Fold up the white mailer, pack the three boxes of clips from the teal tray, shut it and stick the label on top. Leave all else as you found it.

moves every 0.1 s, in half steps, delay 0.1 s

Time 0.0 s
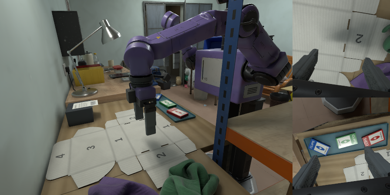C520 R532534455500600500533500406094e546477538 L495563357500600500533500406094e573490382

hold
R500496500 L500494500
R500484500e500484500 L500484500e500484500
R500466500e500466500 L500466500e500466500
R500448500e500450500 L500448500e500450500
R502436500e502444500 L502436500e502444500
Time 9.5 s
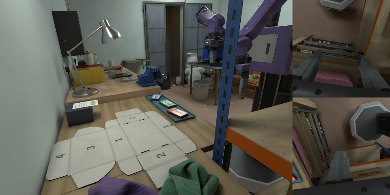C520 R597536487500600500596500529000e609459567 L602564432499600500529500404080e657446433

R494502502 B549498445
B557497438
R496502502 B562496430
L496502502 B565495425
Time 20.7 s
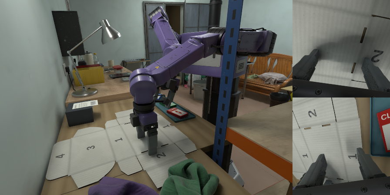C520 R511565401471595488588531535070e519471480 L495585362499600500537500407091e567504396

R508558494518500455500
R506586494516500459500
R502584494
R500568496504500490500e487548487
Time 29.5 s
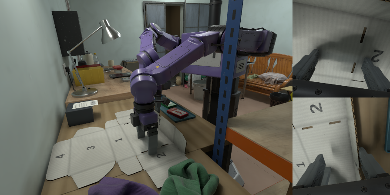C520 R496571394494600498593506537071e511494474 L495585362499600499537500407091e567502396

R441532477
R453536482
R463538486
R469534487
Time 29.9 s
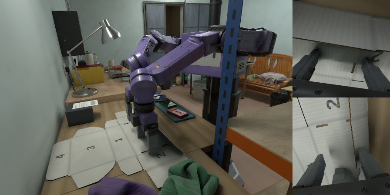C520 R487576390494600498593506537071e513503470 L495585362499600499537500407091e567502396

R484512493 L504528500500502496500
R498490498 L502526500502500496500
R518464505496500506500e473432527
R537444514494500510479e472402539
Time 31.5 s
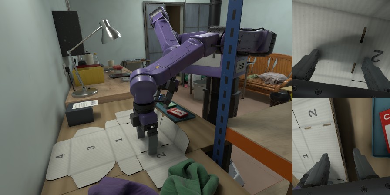C520 R511567401468594487587535535050e520472478 L495585362499600500537500407091e567504396

hold
R492516494500500498480
R486532493502500496500
R482544491
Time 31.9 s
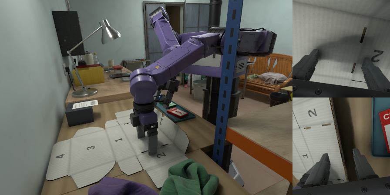C520 R510568401468594487587534535030e520473477 L495585362499600500537500407091e567504396

R482544491502500496500
R486532493
R492516494500500498470 L500522500
L500500500
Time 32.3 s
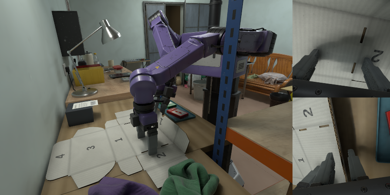C520 R508575400470595488588532535016e518477476 L495585362500600500537500407091e567504396

L500480500
L500474500500498500500
hold
R498500500
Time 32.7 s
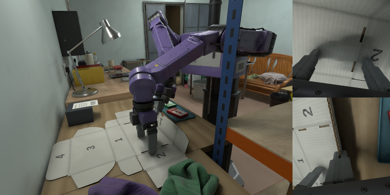C520 R508575399471595488588532535002e518477476 L495583362500600500537500407092e567500396

R498496502 L500500500
R497496512500498500500 L500502510
R495496526500496500500e487486519 L501500524500496500500
R496498542500492500500e481480529 L504498540500494500500
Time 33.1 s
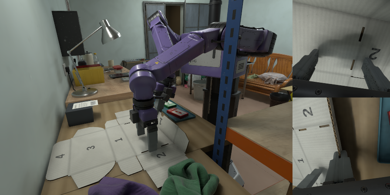C520 R507574401471595488587532537002e518475477 L496582363500600500538500408092e567498397

R496500552500492500500 L504498550500490500500
R496500550500492500500 L504500548500492500500
R494500542500494500500 L504502540500492500500
R495504528 L503510524
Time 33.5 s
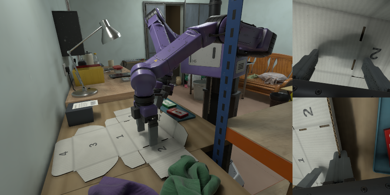C520 R507574409471595486586532540002e515471483 L496582370500600500542500409092e567492400

R499506514 L503518512
R500506504 L500522504
R500504500500500500524 L500520500
L500522500
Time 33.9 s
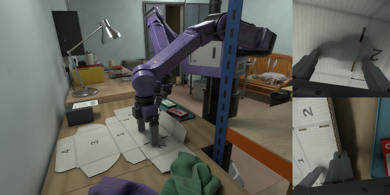C520 R506575411471595486585532541003e515470484 L496585373500600500544500410092e566493401

R500498500 L500524500
R506480504500504498500 L500526500
R508462510500510496500
R505458524498534492500
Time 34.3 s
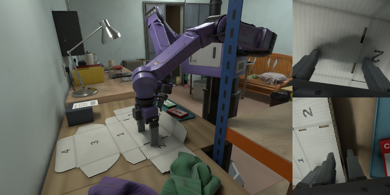C520 R507573412471595486586532540026e515468485 L496585373499600499544500410092e566494401

R498468538497562486474e509468526
R492484546495582482500e507474524
R488496551495590480500
R488508551493592480500
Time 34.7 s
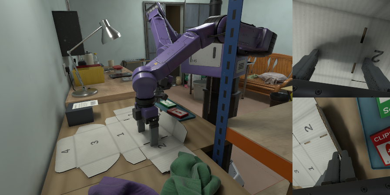C520 R508567419475597493596526506000e517463489 L496585373499600500544500410092e566494401

R490520548491592480500
R490532546489592482500
R490542544487590483500e502494506
R490546542487590485500e500496504
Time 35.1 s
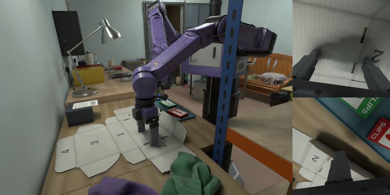C520 R506570428484599498587514452000e519460491 L496585373499600500544500410092e566494401

R490546540487586485500
R492540534489576486500
R489534527492560490500
R467524518496536494500
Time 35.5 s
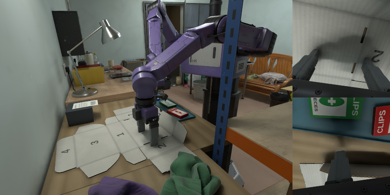C520 R505578435491600497554502416000e519460491 L496585373499600500544500410092e566494401

R440514511496516496500
R422502503492504492500
R422496495483498489500
R435492475479498485500
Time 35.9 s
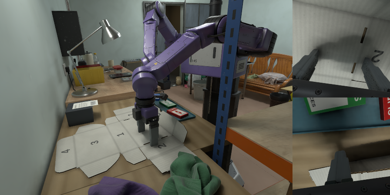C520 R496579437494600493544497410000e511463496 L496585373499600500544500410092e566494401

R452492456477498483500
R467492437483498483500
R475492427489500482500e456554504
R478494421495500484500
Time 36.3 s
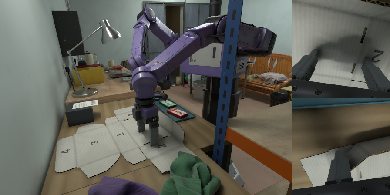C520 R489578430505598482544482412000e501471501 L496585373499600500544500410092e566494401

R482500421501500488500
R499506430
R519512443502500496500
R538514458
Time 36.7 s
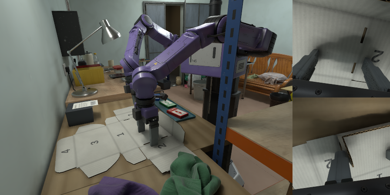C520 R488577417511598482543479412000e500478494 L496585373499600500544500410092e566494401

R541516474
R510508492
R472496509
R453490530498500502500
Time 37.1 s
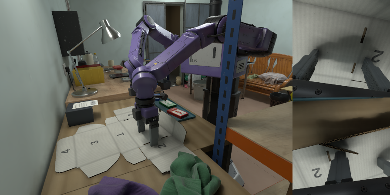C520 R491578415511598482542479412000e501478492 L496585373499600500544500410092e566494401

R460492550500500504500
R479490565510500510500
R489490573523498513540e521456515
R476496581529496515500e517464513
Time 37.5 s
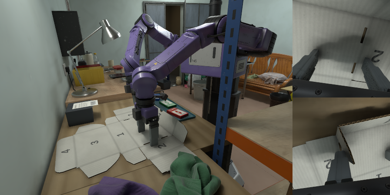C520 R487576424508598484543482412000e501473498 L496585373499600500544500410092e566494401

R452508586525492513500
R425522579512488505500
R411532568502484500500
R412536552496486496500
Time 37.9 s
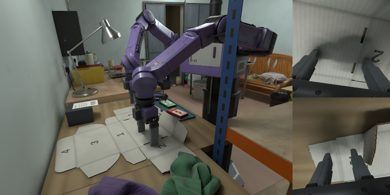C520 R476578440502600495549495413040e499472503 L496585373499600500544500410092e566494401

R428532541496488496500
R453520524
hold
hold
